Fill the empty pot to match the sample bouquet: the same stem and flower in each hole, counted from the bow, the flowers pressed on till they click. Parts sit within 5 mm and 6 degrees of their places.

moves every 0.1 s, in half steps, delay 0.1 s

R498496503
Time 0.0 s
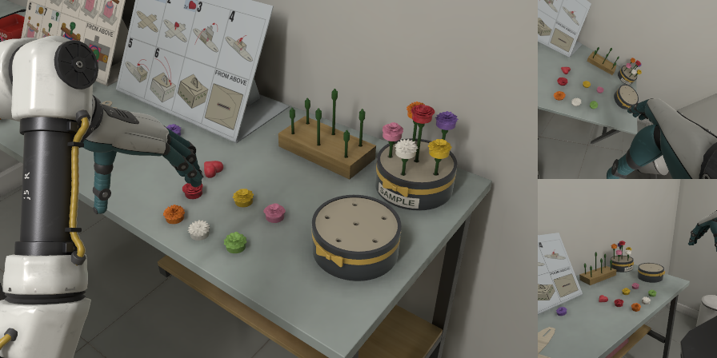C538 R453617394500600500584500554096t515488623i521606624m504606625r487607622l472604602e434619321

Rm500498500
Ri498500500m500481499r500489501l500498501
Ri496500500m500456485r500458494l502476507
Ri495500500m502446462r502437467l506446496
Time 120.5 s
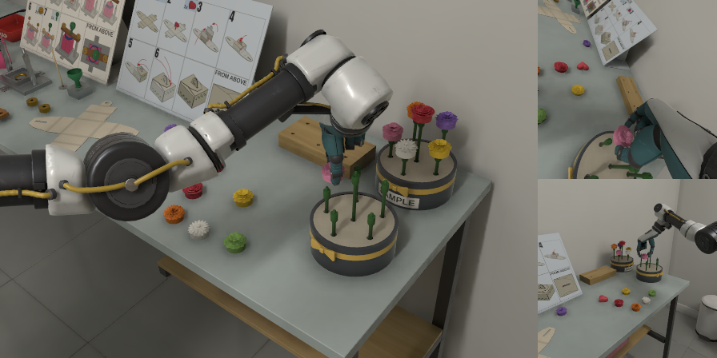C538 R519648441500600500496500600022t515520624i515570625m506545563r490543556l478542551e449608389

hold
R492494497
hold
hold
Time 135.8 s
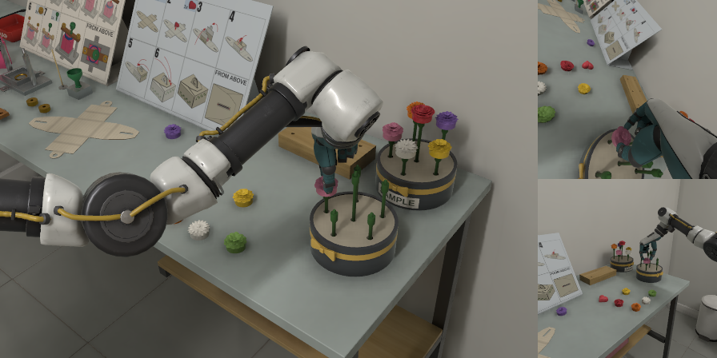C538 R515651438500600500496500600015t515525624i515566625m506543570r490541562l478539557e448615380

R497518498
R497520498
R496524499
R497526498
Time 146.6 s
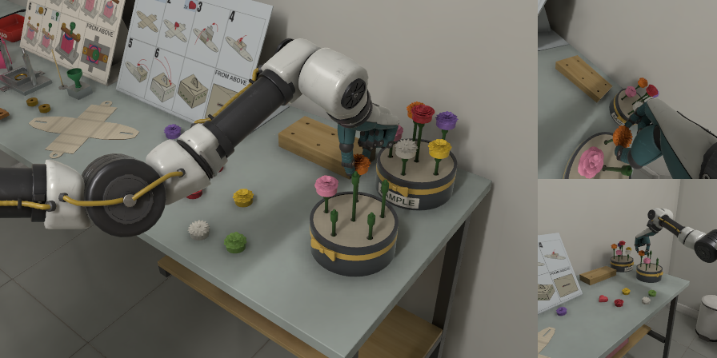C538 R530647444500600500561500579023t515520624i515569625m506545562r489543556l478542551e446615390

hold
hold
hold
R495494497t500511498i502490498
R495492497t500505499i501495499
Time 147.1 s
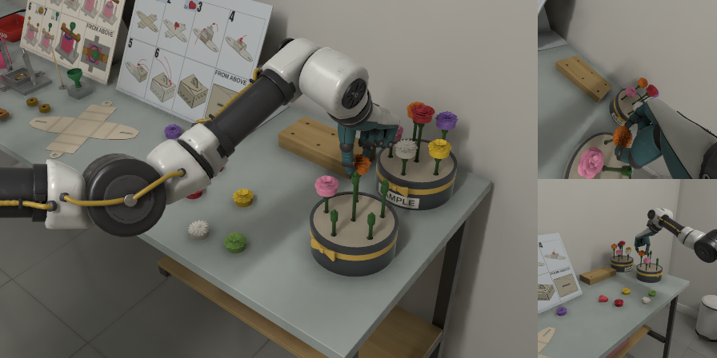C538 R530647444500600500561500579023t515520624i515569625m506545562r489543556l478542551e446615390

R497488498t500499500i500501500
R496482499t500497500i499502500
R494468498t500496500i499504500
R492458497
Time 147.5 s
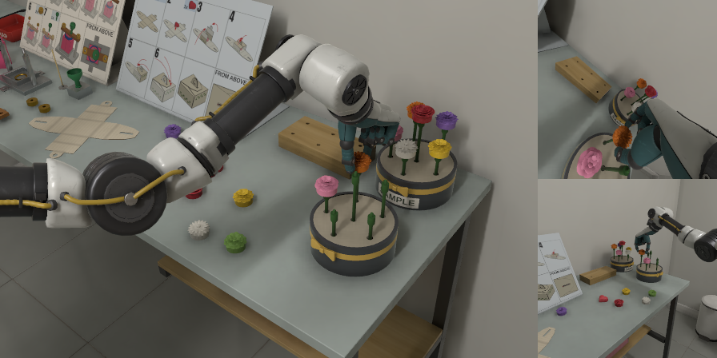C538 R530645444500600500561500579026t515517624i515571626m506545562r489543556l478542551e446615390

R493466495t500499500i500504500m500499503r500499502l500499501
Rt500501500m500499506r501496504l501497503
Rt500502500r500499505l500499504
Rm500500506r500499503l501499503
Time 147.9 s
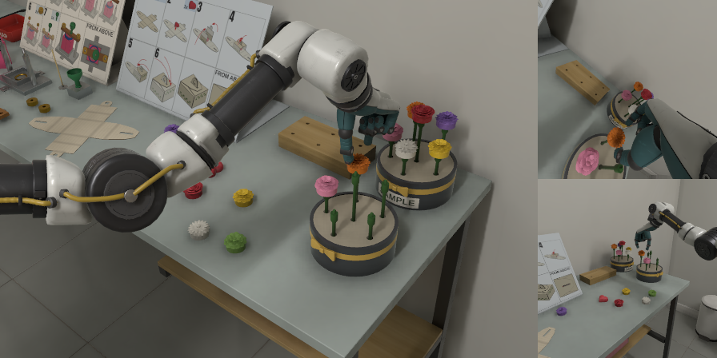C538 R529640444500600500561500579029t515516624i514576626m506544567r490541559l478540553e447613390

Rm500500506r500501504l500501504
Rm500499505l501499504
Rr500501503l501499504
R496496499r500500502
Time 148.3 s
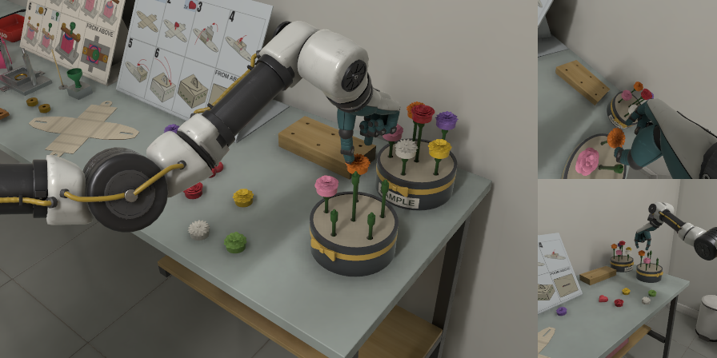C538 R529640444500600500561500579028t515517624i515576626m506543573r490541563l479539558e447613390

Rl500500501
Rr500499501
Rr500499501
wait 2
Rt500512500i501489500
Rt500509499i501490499
R497498498t500503500i500495500
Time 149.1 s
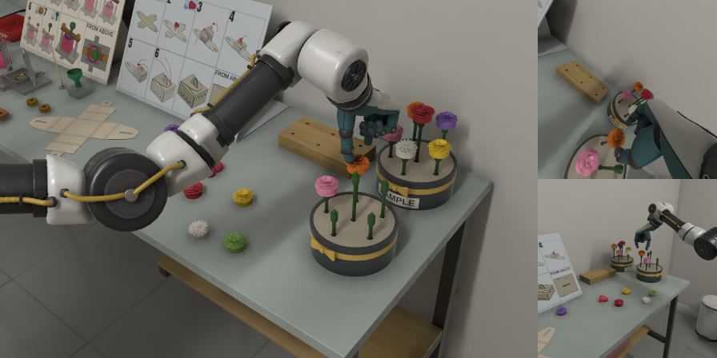C538 R529640444500600500561500579024t515520624i515574626m506543574r490540566l479539559e447613390

Rt500503500i500497500
R496496499t500502500
Rt500504500i500497500
Rt500510498i501488497r500500499l500500499
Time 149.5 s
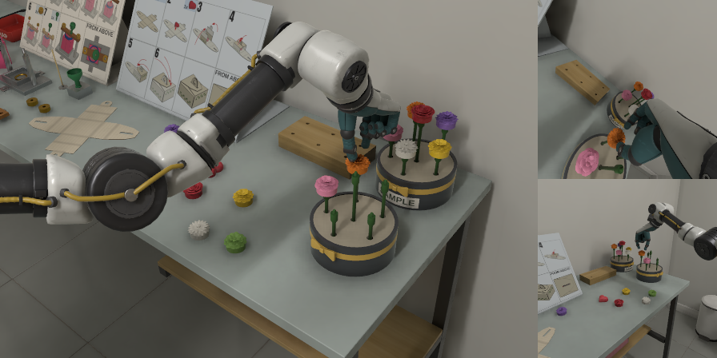C538 R529641444500600500561500579013t515526624i515566626m506543574r490540566l479539559e447613390

Rt502521493i503477492m500500497r500500497l501500497
R497496498t500499500i500502500m500500501r500500501l501500500
Ri498511503l500500501
R497498498t499490503r500500502
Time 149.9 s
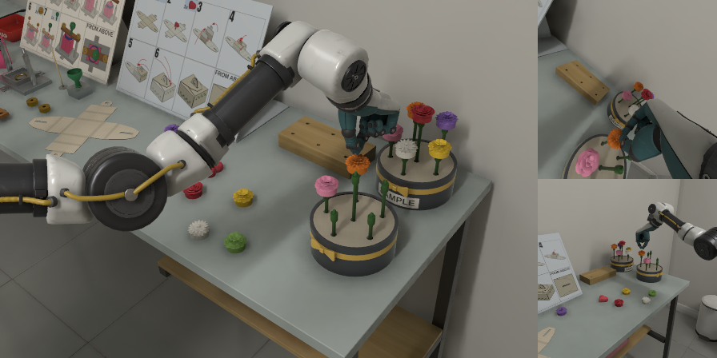C538 R529640444500600500561500579000t516539621i517552622m506543572r490540564l479539558e447613390

hold
R494498498
R494498498
R497500498
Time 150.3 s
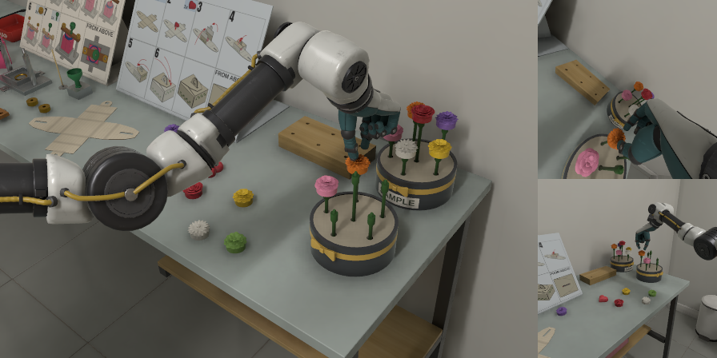C538 R529641444500600500561500579010t515529624i515564625m506543575r490540566l478539559e447613390

R497500498
R496500499
R494504498
R495506497
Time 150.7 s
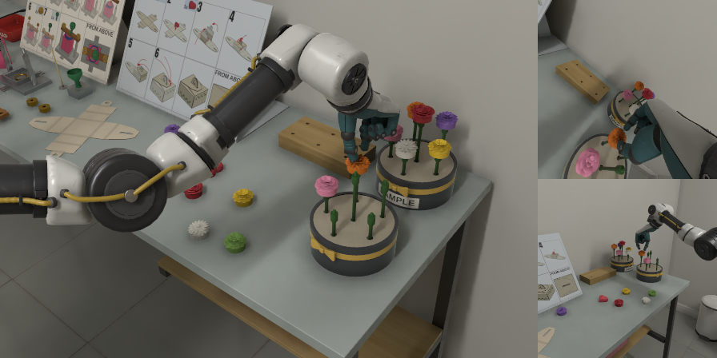C538 R530642444500600500561500579010t515529624i515564625m506543575r490540566l478539559e446614390

R497506498
R497506498
R496506499
R494508498
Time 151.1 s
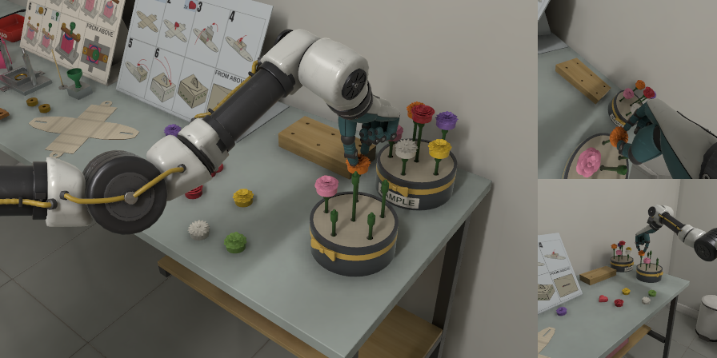C538 R530644444500600500561500579010t515529624i515564625m506543575r490540566l478539559e446614390

R496512499
R497514498i500501500
R497496498
hold
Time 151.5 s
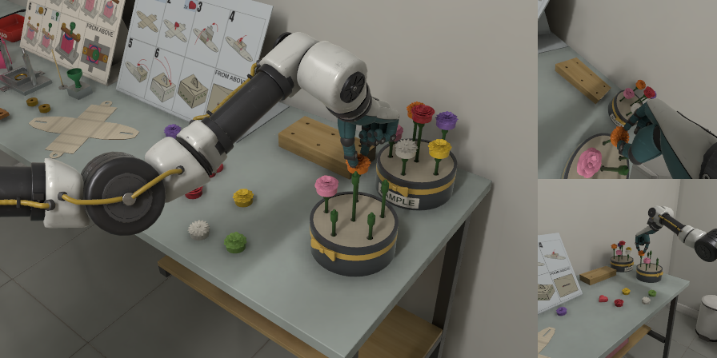C538 R530644444501600500561499579010t515529624i515565625m506543575r490540566l478539559e446615390

hold
hold
Rt501501501
hold
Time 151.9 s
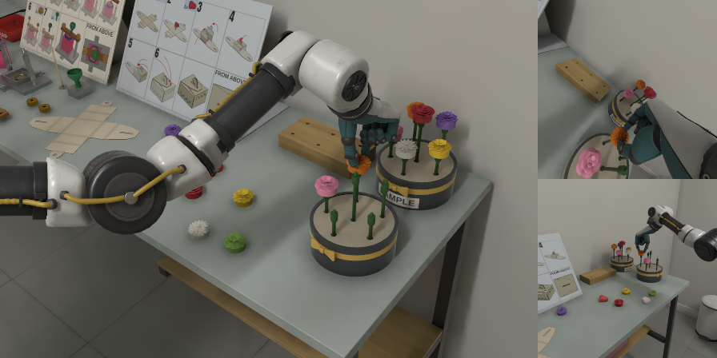C538 R530644444500600500561500579011t515528624i515565625m506543575r490540566l478539559e446614390

R496486499t501488500i500512500
R496462499t501479499i500521500
R484450498500502500500t500481499
R461464497500508500500t499492500i500507500
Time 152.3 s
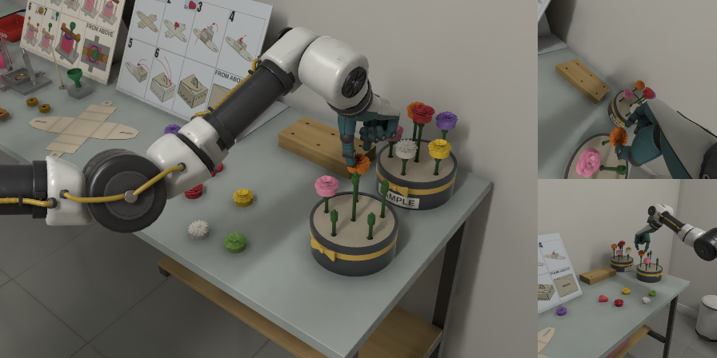C538 R530641444500600500561500579027t516518625i515577626m506543575r490540566l478539559e446613390

R436486496500512500500t499500500i500499500
R419510496500514500500
R406528497502518501500
R395544499502520501500i500499500
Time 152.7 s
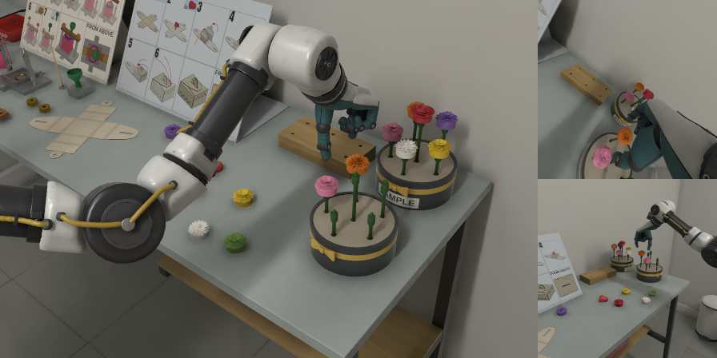C538 R519638444501600500567500575038t515511624i515583625m506543575r490540566l478539559e446622380

R394546501502522501500
R394546501500522503500
R396546502499522502500
R394546501500522500500
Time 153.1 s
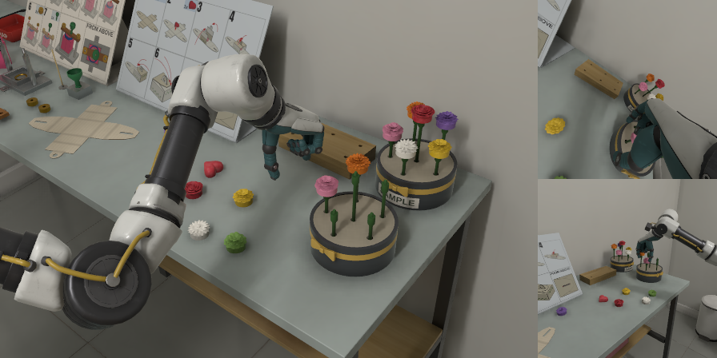C538 R499647444500600500577500564037t515511624i515582625m506543575r490540566l478539559e442631364

R398544498500524500500
R398544498499522502500
R397546500499522502500
R401544501499520502500
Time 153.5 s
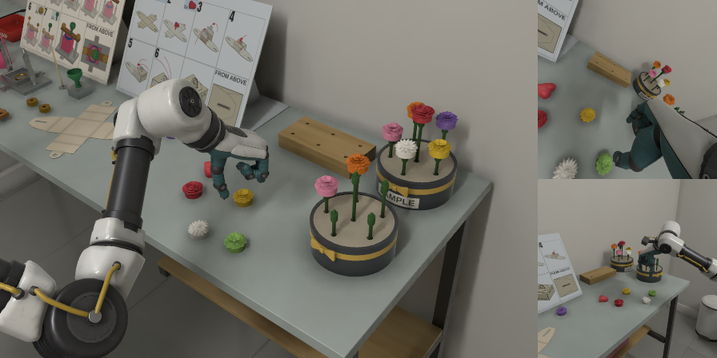C538 R478657443501600500586499551037t515511624i515582625m506543575r490540566l478539559e430645363

R411540501500516500500
R434536500500512500500
R458536500
R480524500499504502500
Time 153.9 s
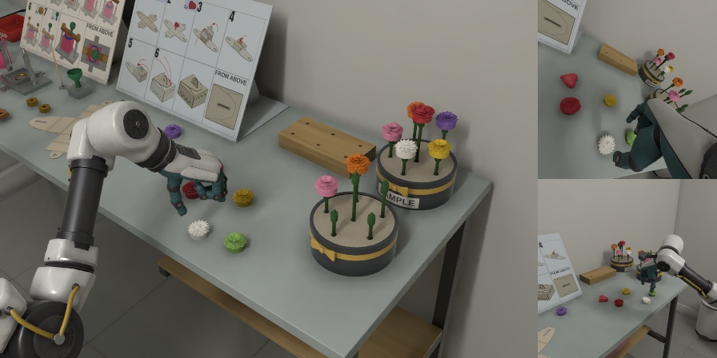C538 R461666443500600501592499540037t515511624i515582625m506543575r490540566l478539559e411660370

R493510500
hold
hold
hold
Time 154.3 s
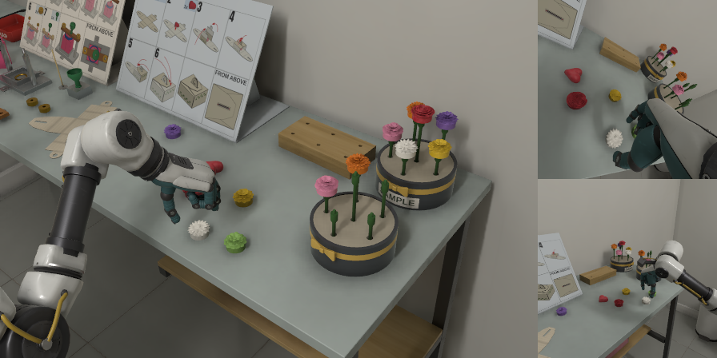C538 R458670443500600500592500538037t515511624i515582625m506543575r490540566l478539559e407662371

hold
hold
R499498502
R502498501
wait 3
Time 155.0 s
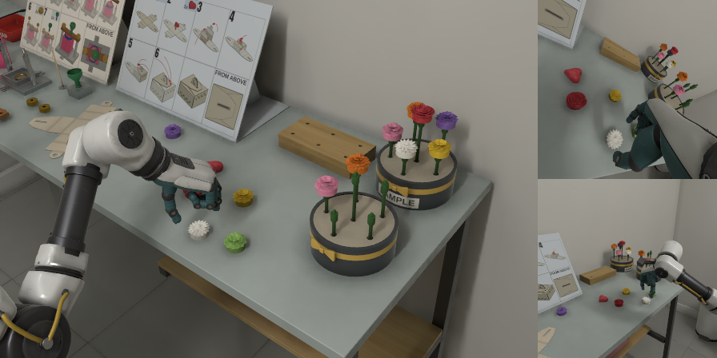C538 R459670443500600500592500538037t515511624i515582625m506543575r490540566l478539559e407662371

R496518499t500505500i500495500
R496538499
R496544499i500495500
R498536499t500504500i500495500
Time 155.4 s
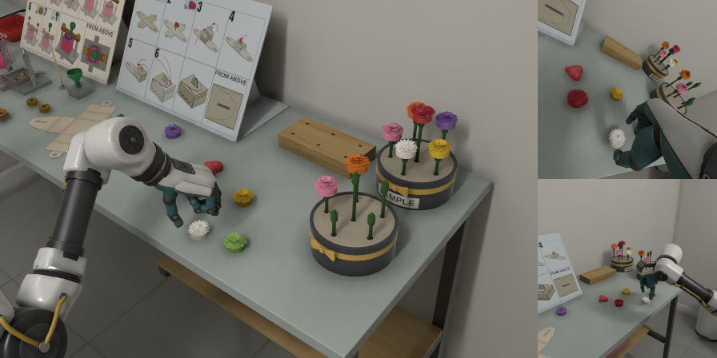C538 R459674443499600500592501538032t515514624i515579625m506543575r490540566l478539559e405662370

R498522499t500504500i500495500
R497510500t500504500i500495500
Rt500504500i500495500
Rt500504500i500495500
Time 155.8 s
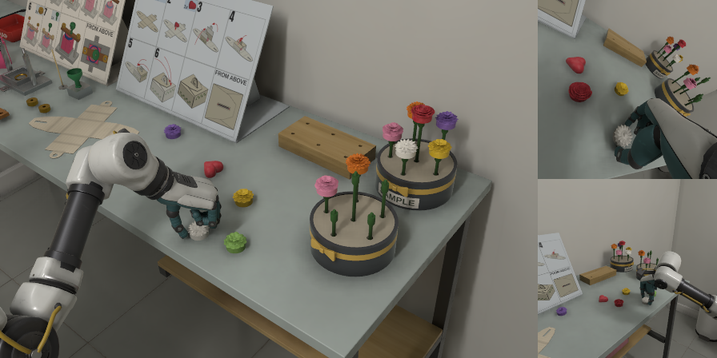C538 R459680443500600500592500538025t515519624i515573626m506543575r490540566l478539559e403663368

Ri500496499m500500499
Rt501508498i501492498m500500497r500500498l501501498
R498498499t501512497i501489497r500500497
Rt501511498m500500497r500500497l501501497
